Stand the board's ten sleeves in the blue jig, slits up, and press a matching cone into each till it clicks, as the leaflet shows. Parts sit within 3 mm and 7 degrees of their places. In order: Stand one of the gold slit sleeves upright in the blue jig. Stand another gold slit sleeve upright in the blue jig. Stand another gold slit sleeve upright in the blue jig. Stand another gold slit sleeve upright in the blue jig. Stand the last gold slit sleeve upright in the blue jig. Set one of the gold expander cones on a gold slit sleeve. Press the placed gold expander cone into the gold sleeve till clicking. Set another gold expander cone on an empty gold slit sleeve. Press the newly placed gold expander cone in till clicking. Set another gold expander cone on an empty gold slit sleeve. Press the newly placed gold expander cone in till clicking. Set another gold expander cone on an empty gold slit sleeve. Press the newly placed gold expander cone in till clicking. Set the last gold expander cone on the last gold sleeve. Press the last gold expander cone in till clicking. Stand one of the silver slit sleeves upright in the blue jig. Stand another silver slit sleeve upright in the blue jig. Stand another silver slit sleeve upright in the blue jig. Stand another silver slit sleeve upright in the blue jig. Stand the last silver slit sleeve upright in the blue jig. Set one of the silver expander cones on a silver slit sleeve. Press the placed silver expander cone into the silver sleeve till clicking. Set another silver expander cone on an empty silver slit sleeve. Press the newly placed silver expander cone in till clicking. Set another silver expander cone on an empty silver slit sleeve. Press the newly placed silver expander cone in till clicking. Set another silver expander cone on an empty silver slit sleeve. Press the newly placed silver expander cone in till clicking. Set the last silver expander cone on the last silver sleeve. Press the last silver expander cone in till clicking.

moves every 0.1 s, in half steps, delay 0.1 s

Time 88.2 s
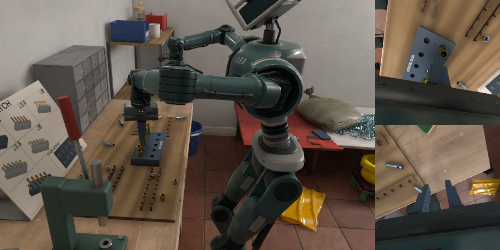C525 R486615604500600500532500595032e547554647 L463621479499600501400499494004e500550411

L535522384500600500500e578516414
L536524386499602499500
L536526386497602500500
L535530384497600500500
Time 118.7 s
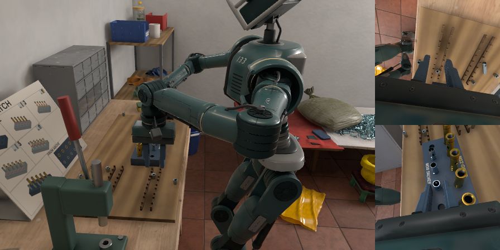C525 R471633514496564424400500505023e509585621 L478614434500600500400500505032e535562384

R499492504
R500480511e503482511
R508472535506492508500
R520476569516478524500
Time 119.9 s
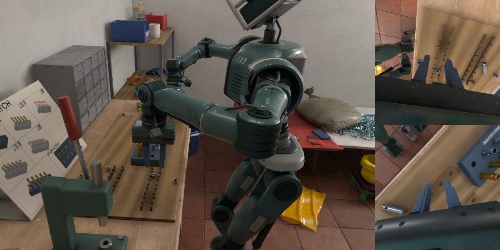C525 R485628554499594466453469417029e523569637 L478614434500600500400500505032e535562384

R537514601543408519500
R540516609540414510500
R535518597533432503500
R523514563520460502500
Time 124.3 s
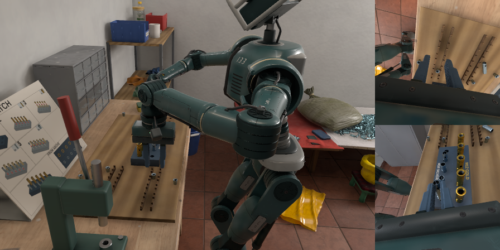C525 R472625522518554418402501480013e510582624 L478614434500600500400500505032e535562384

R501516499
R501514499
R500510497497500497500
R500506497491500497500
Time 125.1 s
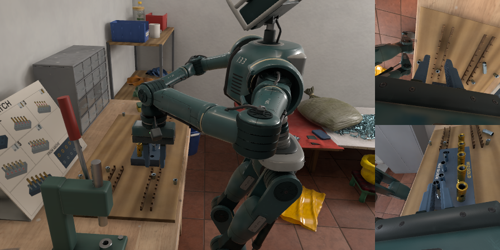C525 R472629522520538410402502479013e514593623 L478614434500600500400500505032e535562384

R499510507479500496500
R499514501
R500514500
R500512500
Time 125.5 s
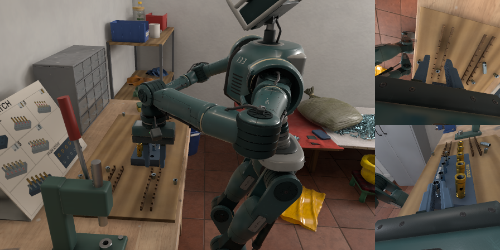C525 R472630523521526406402501479013e516598623 L478614434500600500400500505032e535562384

hold
R500502500
hold
hold
R500500500500500500510
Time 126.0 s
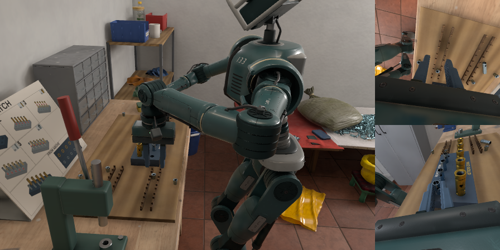C525 R472632523521526406402501479013e517598622 L478614434500600500400500505032e535562384

hold
hold
hold
R497494506 L489502503501498501500
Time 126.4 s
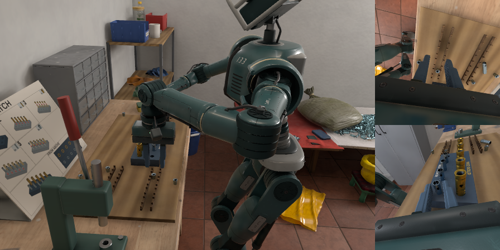C525 R472632523521526406402501479023e517598622 L478614434500600500400500505032e535562384

R496484516 L471504508504496504500
R497474541506500500500 L440514514519484509500
R505468571517500502500 L404528523539468517500
R511468599531500508500e531424563 L379538529554456521486
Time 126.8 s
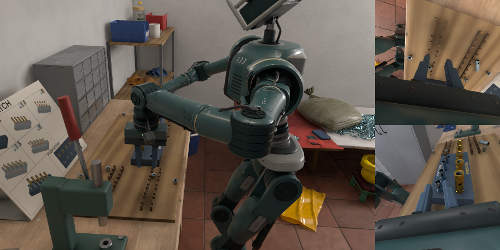C525 R472627531520531407402502479023e519593628 L467617437493599513400494493032e531563386

R517470616547500511500 L371544532567448522500
R522474622558500514509 L373544529568450518500e472526512
R523476624570500516500 L378544525564456514500e458534521
R523478624575498516500 L397536521548468510500e455532524
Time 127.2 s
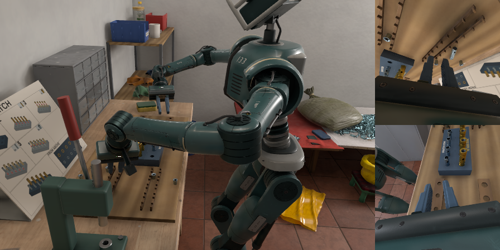C525 R477621556516566427402501480032e529575640 L441626443472582550409495458018e525568389

R523480627578498516500 L432528513528482505500
R525480628577500518500 L465514508513492504500
R523480629574500518500 L486504503
R523484624564500514500
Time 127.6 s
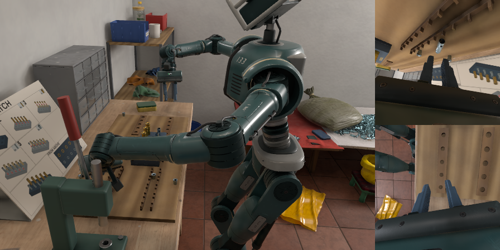C525 R482617582506596471402500480032e538565645 L432630445466574558413499450018e520572392

R523486621553498511500 L500500500500500500500
R520490598537498507500
R513496565521500504500
R505502532510500501500
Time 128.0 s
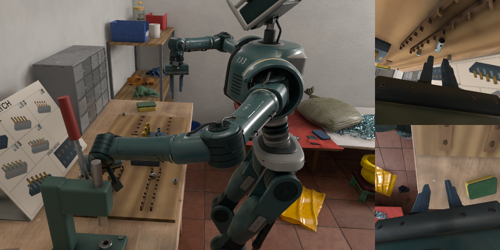C525 R487615602501600498402500481032e547564648 L432630445466574558413499450018e520572392

hold
hold
hold
L499508499
L497518500
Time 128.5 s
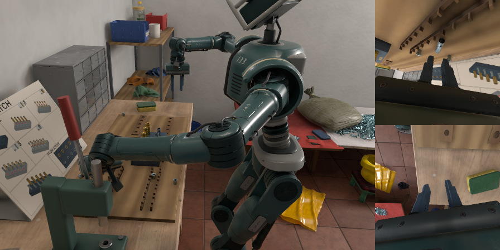C525 R487615603501600500402501480032e547564648 L432630445466574558413499450018e520572392

L497526500
L497528500
L497520500
L500512500
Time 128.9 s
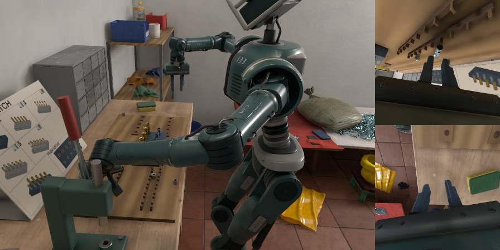C525 R487615603501600500402501480032e547564648 L431635445466574558413499450018e519574393

hold
hold
hold
L500500500501502499500
L499502499
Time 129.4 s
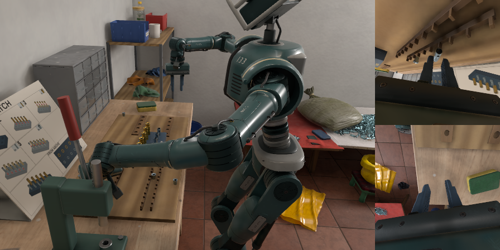C525 R487615603501600500402501480032e547564648 L431636445466574558413499450018e519575393

L499506499
L500508500
L500510500
L500510500
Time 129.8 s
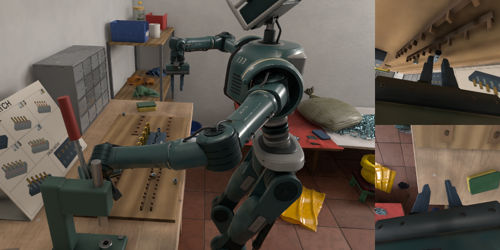C525 R487615603501600500402501480032e547564648 L431637445467574559413500451018e518576393

L500510500
L500508500500500500482
hold
hold
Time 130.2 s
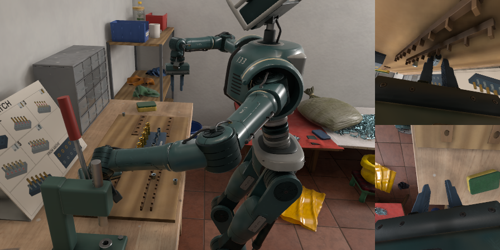C525 R487615603501600500402501480032e547564648 L431639445467574559413500451016e518576394

hold
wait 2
L500484500
L503470503497502503500
L519456518485510510500
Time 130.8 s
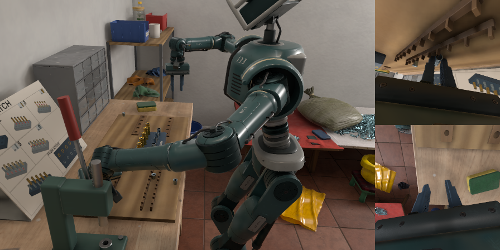C525 R487615603501600500402501480032e547564648 L431638445467574559413500451013e518576393

L538456536471520519500
L552460552451538528500
L561472558436552533500
L560480556427560533500
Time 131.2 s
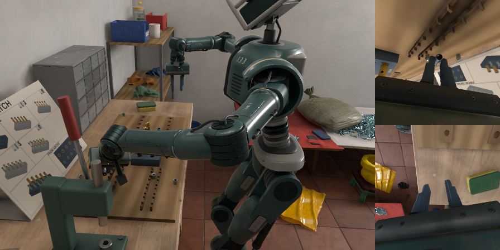C525 R487615603501600500402501480032e547564648 L438630451465580548408480466013e522570390

L557484554424562530500
L552486549424564525500e454474528
Re500498500 L549488550424564519500e438468543
R500500500 L552490552424566511500e424462560
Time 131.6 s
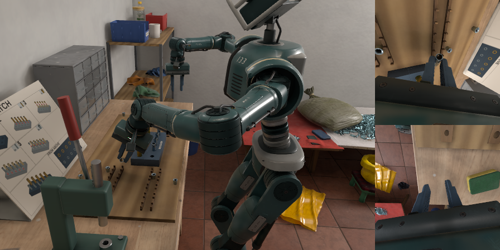C525 R487615603501600500402501480032e547564648 L450626463460590519414456525013e516564394

L558490555422564504500
L564490560425560498500
L565492562435552496500
L549498544457534496500
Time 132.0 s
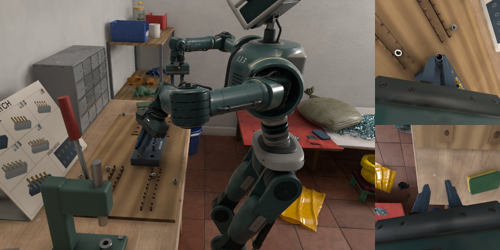C525 R487615603501600500402501480032e547564648 L462623475456589488440481578013e500557410

L529502525479518496500
L512504508
L503502503
hold
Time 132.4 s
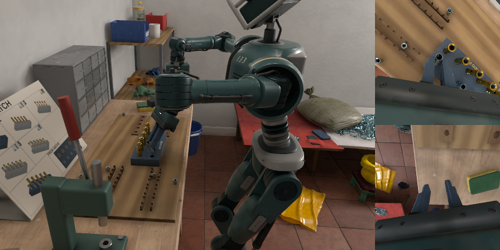C525 R487615603501600500402501480032e547564648 L469623481455586477454500589013e492554422

hold
L499510501495500509500
L499516501491500516500
L500518503493500513500
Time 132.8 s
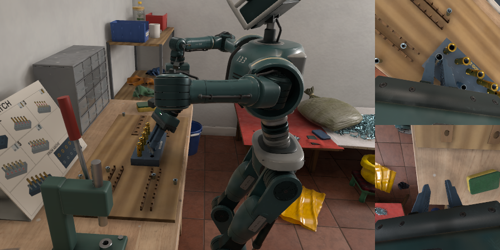C525 R487615603501600500402501480032e547564648 L469625481452584475454500589013e492555423

L500514500497498506500
L499510499497500503500
L499508499495500509500
L500506500489500520500
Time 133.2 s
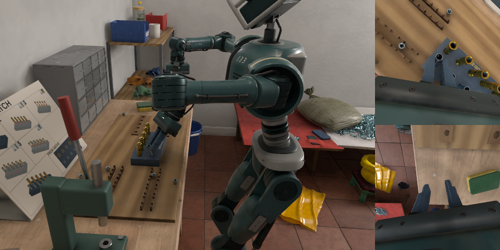C525 R487615603501600500402501480032e547564648 L469627481448581473454500589013e490557426

L506506503485500530500
L507506504481500534500
L509508505481500532500e477512577
Re500496500 L506512503489500520500e486500561
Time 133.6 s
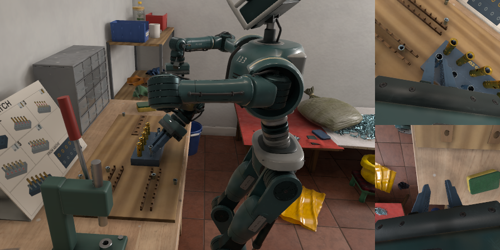C525 R487615603501600500402501480032e547564648 L470628482433565465453500589013e486560435

L501514501496500507500e492490534
L500514500
L501512499
hold
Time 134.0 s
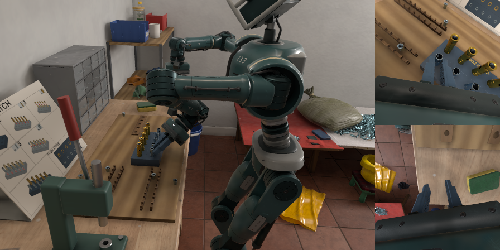C525 R487615603501600500402501480032e547563648 L471631483429560463453500588013e484559444

L500502500
hold
hold
L500500500500500500510
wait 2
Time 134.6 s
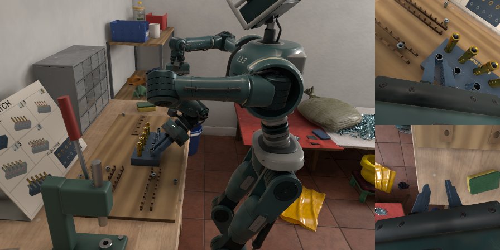C525 R487615603501600500402501480032e547563648 L471632482429560463453500588014e484560444

hold
L504494501
L509482505e500486508
L520472497505498494500e505470491
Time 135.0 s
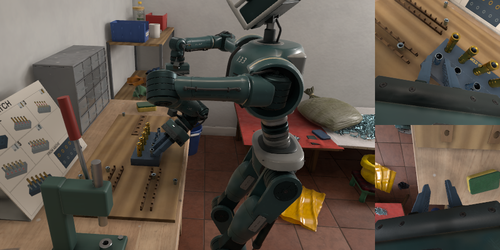C525 R487615603501600500402501480032e547563648 L471631483429560463453500588023e484559445

L533466474512498484500
L538474445520494470500
L536488424531492455500
L534502417538490445507
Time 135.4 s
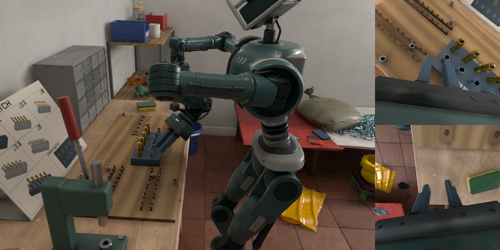C525 R487615603501600500402501480032e547563648 L477625475440573468451498587023e492551424

L534510414539488441500
L532516417539488441500
L529526420537488444500
L526534423531488450500
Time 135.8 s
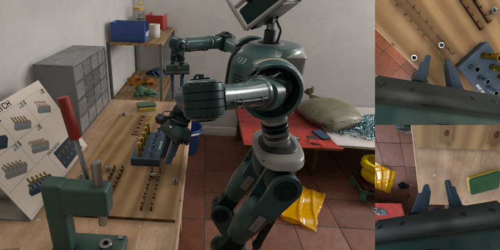C525 R487615603501600500402501480032e547563648 L484628457478597488443497582030e519554393

L520534444520492467500
L509526473509498484500
L503516491501500493500
L500506497
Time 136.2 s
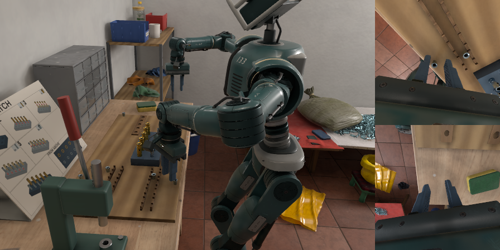C525 R487615603501600500402501480032e547563648 L487634448499600501440499580030e527558388

hold
hold
L513504510
L523512519
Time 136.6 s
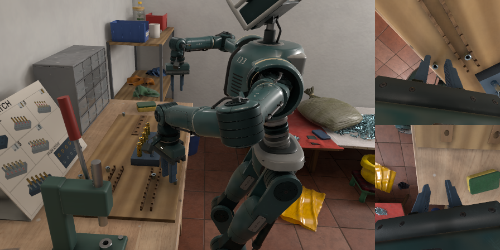C525 R487615603501600500402501480032e547563648 L487634447500600500439500579030e527558388

L523520519
L517524514
L510522507
L506514503500500500470e494498503
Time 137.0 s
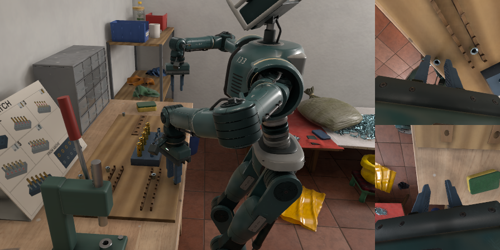C525 R487615603501600500402501480032e547563648 L491638451500600500439500579030e525559388

L500506500
hold
hold
L500500500
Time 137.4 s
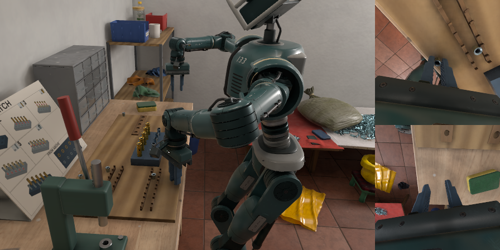C525 R487615603501600500402501480032e547563648 L491640451500600500439500580014e525559389

hold
L500498500
L499486501
L495470511501500501500
L483456544504502504500
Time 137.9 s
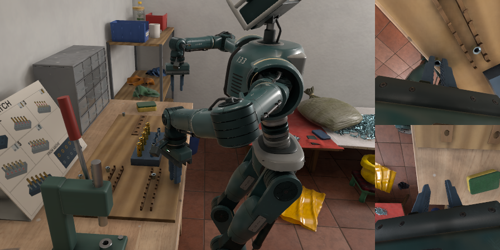C525 R487615603501600500402501480032e547563648 L491637452499600500439499579014e525558389

L468450580507506504500
L456452605510510507500e418466557
L452460615514510508500e420468565
L451466619517510511500e427476566
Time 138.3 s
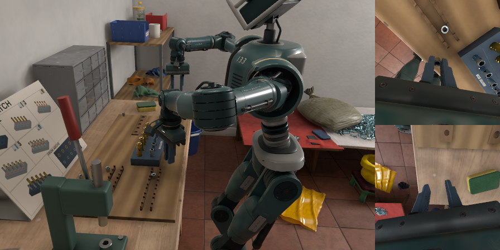C525 R487615603501600500402501480032e547563648 L485628468496600506443493582014e514554396

L451470622519512512500e433484568
L451474622517512511500e437490573
L450480620517512511500e441498577
L452492612513508510500e446504581
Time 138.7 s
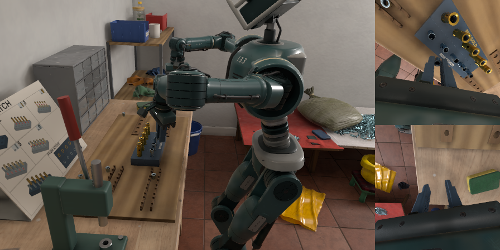C525 R487615603501600500402501480032e547563648 L475622494490598518451479585014e500549411

L459502599510506507500e454506575
L474510566506504505500
L485514530
L495512506
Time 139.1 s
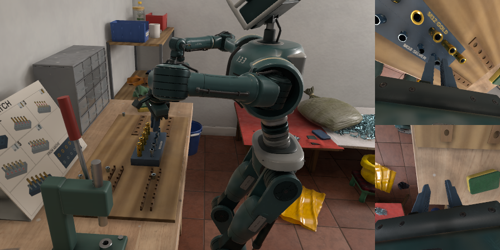C525 R487615603501600500402501480032e547563648 L469622511487596524456473585014e491550426

hold
hold
L500500500
L501500501501502501500
L510506507507512507500
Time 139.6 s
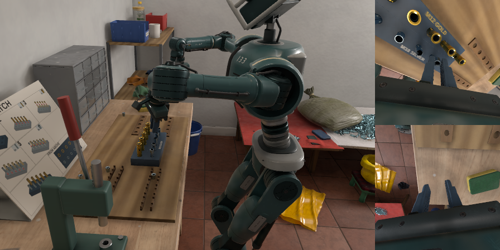C525 R487615603501600500402501480032e547563648 L468623512486596524456472585014e490551427

L520510511513518512500
L516510507510514510500
L507508501
L501506499499502499500
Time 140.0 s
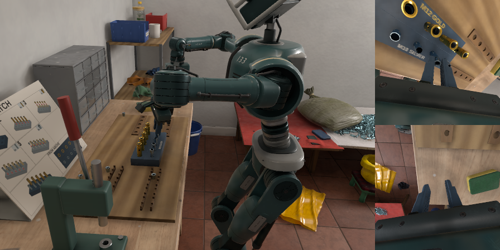C525 R487615603501600500402501480032e547563648 L471625513483593532466464587014e491553424

L500504497494500497500
L499502499484500493500
L500500500471500489500
L500502503461500486500
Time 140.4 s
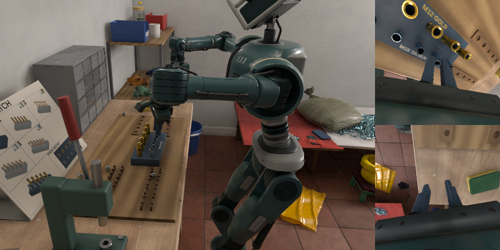C525 R487615603501600500402501480032e547563648 L471626513486596525465472589014e490553427

L500502503460500484500
L500500503466500484500
L499500501474500489500
L499504501
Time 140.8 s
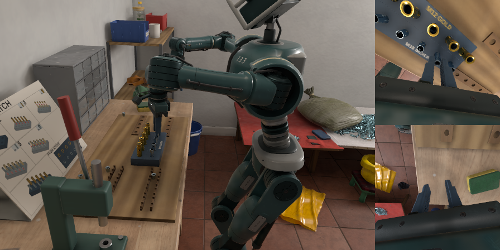C525 R487615603501600500402501480032e547563648 L471626513497600499464500593014e486549442

L500508500
L500506500500500500500
hold
hold
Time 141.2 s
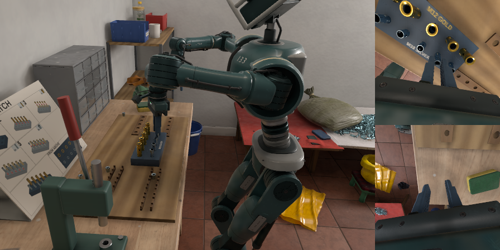C525 R487615603501600500402501480032e547563648 L471626514498600495464503593014e485549446

L500500500
hold
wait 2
L500500500500500500510
L500500500500500500509
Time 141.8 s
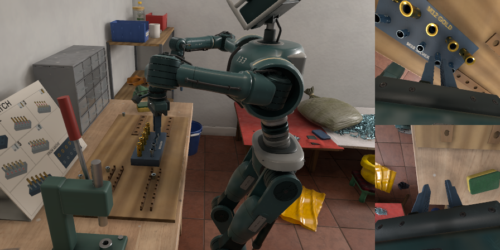C525 R487615603501600500402501480032e547563648 L471626514498600495464503593018e485549445

hold
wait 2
L500494500
L500486500
L500484500504500498500
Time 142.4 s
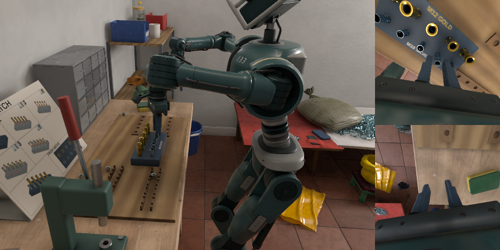C525 R487615603501600500402501480032e547563648 L471626514498600495464503593023e485549445

L500488500510500495477
L500494500
L500498500504500498500
hold
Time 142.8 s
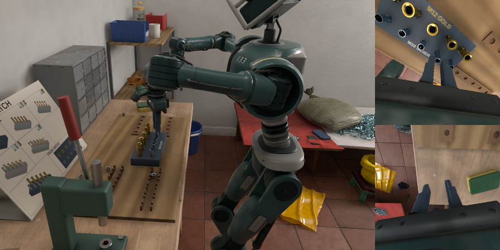C525 R487615603501600500402501480032e547563648 L471623513500600500464500593009e486549443

hold
L500508500
L500516500
L500518500500500489500
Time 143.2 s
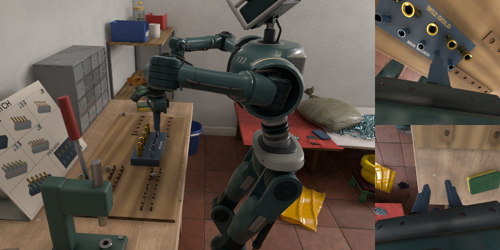C525 R487615603501600500402501480032e547563648 L471624514500600500464500593000e486549442

L500518500501500476500
L499520499510500487500
L503522497523500511500
L504522498512500528500
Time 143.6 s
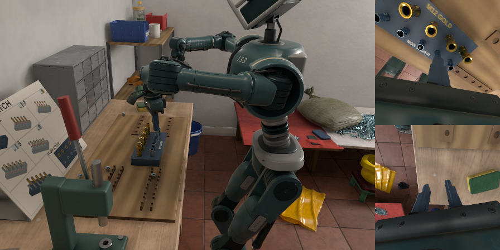C525 R487615603501600500402501480032e547563648 L471624514508600503464501593000e485552442

L504522498487500531500
L503522503468500511500
L499520501464498485500
L497520500486498468500
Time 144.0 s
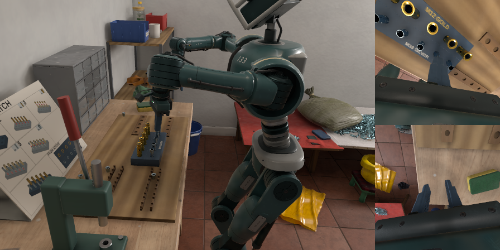C525 R487615603501600500402501480032e547563648 L471624514491600499464498593000e486548443

L497520500513500466500
L500528497521500487500
L503536497512500511500
L504538498502500518500e501498496
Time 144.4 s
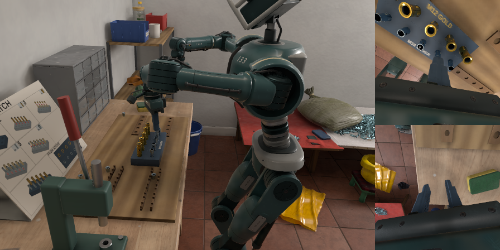C525 R487615603501600500402501480032e547563648 L471624514508600499464503593000e485552444

L496502502500500500510
L499500501500500500505
hold
hold
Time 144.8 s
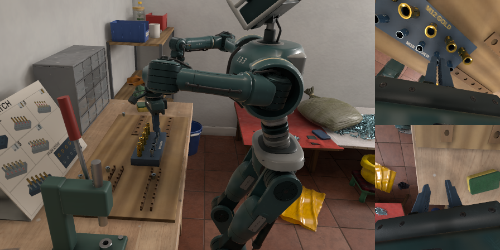C525 R487615603501600500402501480032e547563648 L470625514504600500463501593003e485552443

hold
hold
hold
hold
L500496500
